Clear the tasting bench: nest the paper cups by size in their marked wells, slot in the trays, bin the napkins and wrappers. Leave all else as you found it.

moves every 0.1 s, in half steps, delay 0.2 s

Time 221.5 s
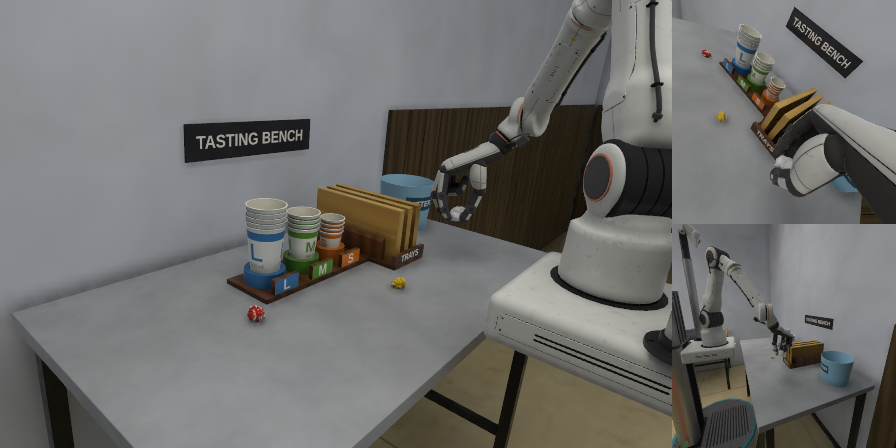C519 R583585540497600494406499533018t521542677i534581678m508583678r486558592l470556583e618456460

R480466596507524499500m500497500
R480466596505524498500
R481464597505526498500
R480464595504526500500
R480464596504526500500
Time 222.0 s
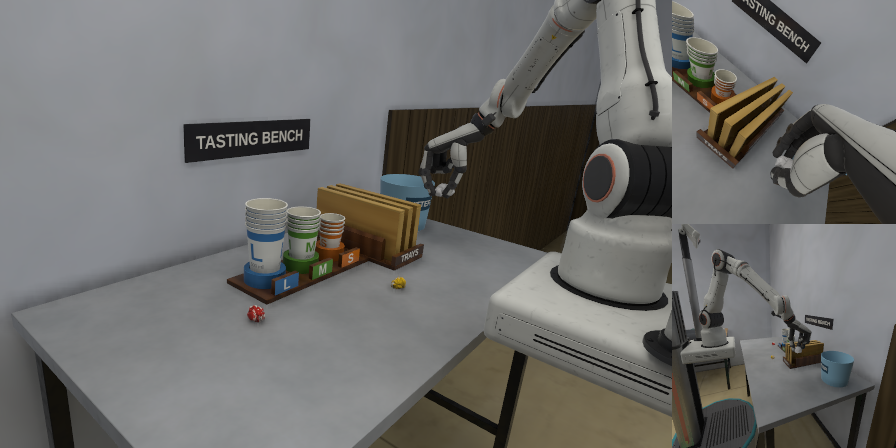C519 R577576567497600496416500554015t521544676i534580677m509581679r486558592l470556583e616460469

R481466597505524498500
R480466596506524496500
R480468596505526498500
R479478598505526498500
R480498595505524498500
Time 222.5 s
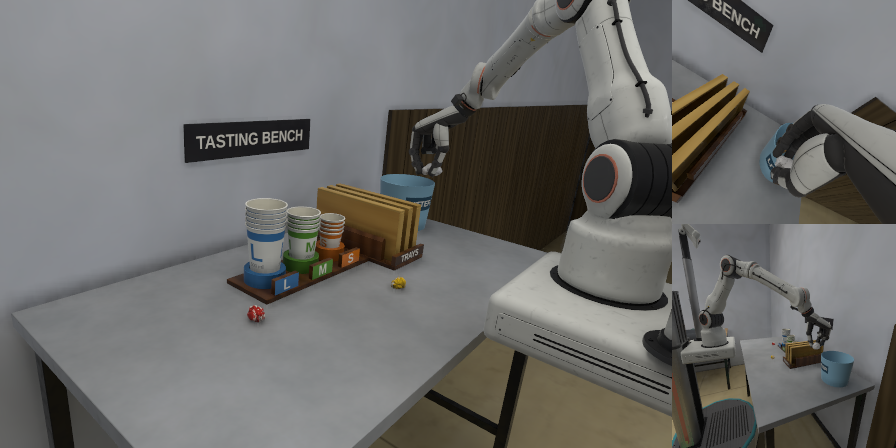C519 R570566597498600497433501574015t521544676i534580677m509581679r486558592l470556583e611468481

R482534582505524498500
R487566562505524498500
R493588534505524498500
R499590513505522498500
R500572500505514498500
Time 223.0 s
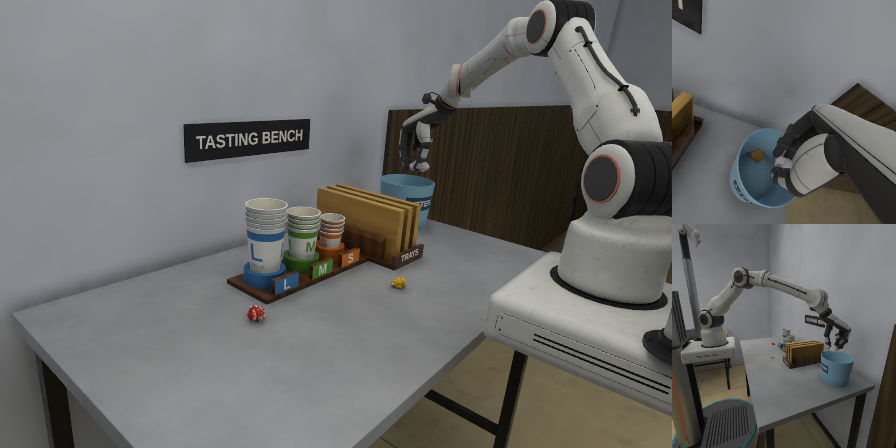C519 R566575616499600498450501586015t521544676i534580677m509581679r486558592l470556583e606483494

R502548496
R503524495
hold
hold
hold
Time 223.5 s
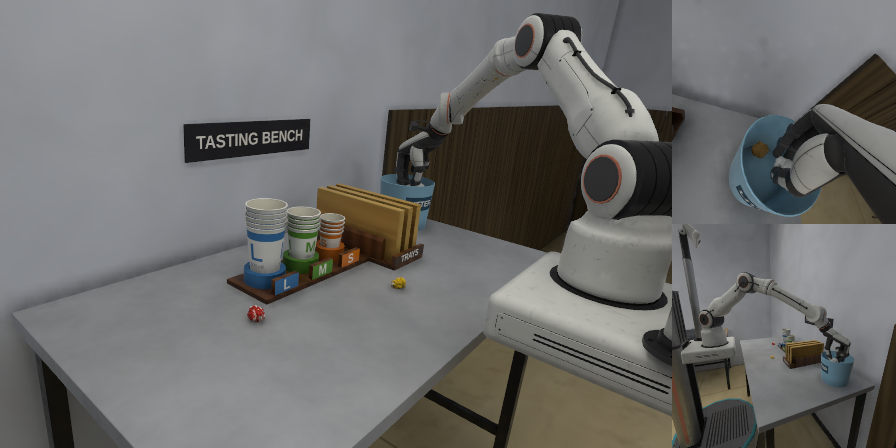C519 R566589617500600500457500590015t521544676i534580677m509581679r486558592l470556583e605485495

hold
hold
R502496496
hold
hold
hold
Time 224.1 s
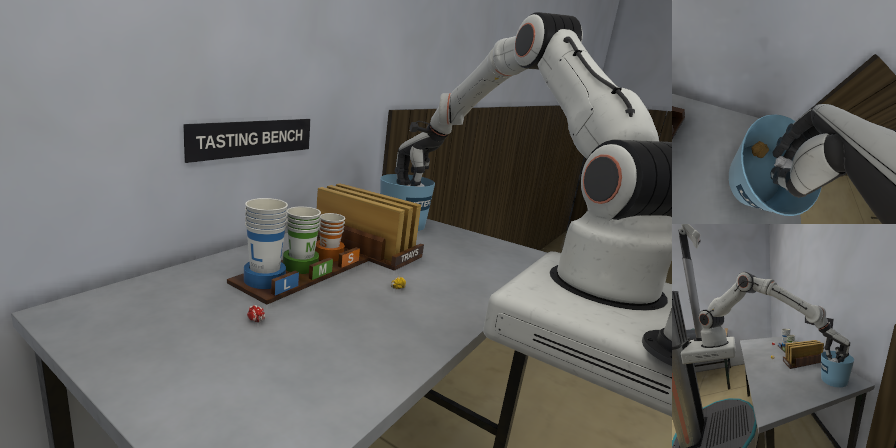C519 R566589616500600500457500590015t521544676i534580677m509581679r486558592l470556583e605485495

R499502497t500501500m500500499
R499504497t500495501i500508502m501508501l500500501
R500498496t500483501i500522502m501521501r500499501
R502486496t500476500i499525500m500531499l500499501
R501472498t500480500i499525499m500524499r500500501
R500458496t500490499i500515499
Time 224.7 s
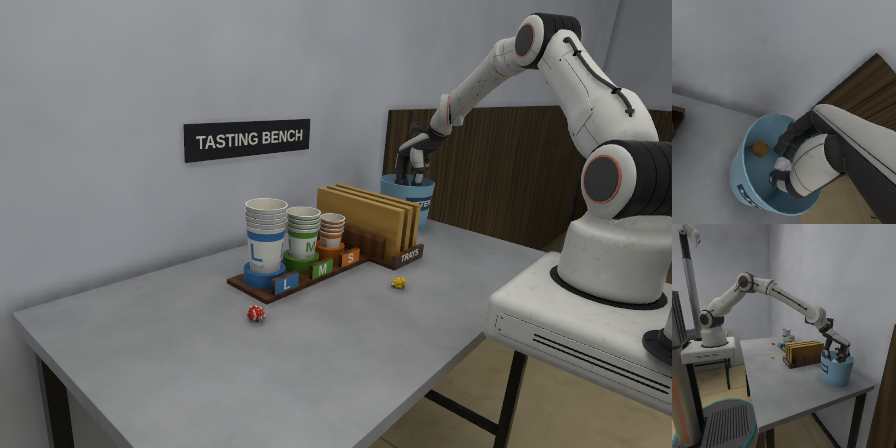C519 R566589616500600500457500590051t521528677i534600679m509602679r486557593l469556584e605485495

R491436482500494500500
R481422465500486500500
R466430440500482500500t500499500
R456450420500480500500
R448472408498478499500
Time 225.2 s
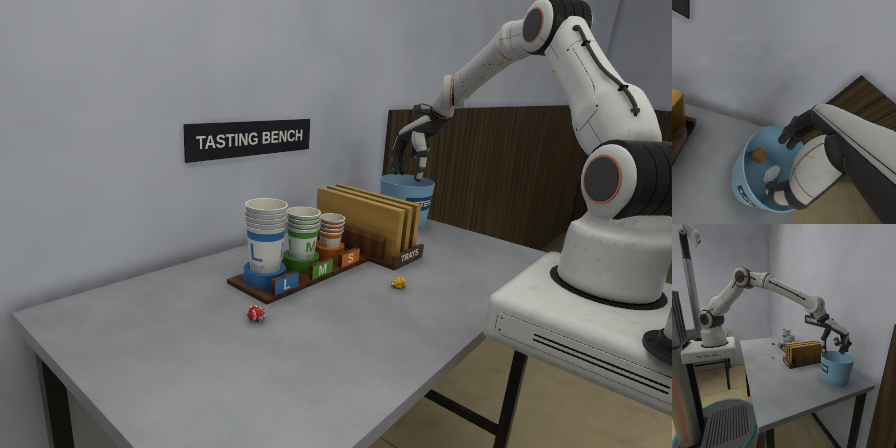C519 R562573609500600501450499586075t521518676i534615678m509615678r486557594l469555584e605476487

R446484407498478499500
R445492404497478501500
R446494402497478501500
R448494403497478501500
R447492405497478501500
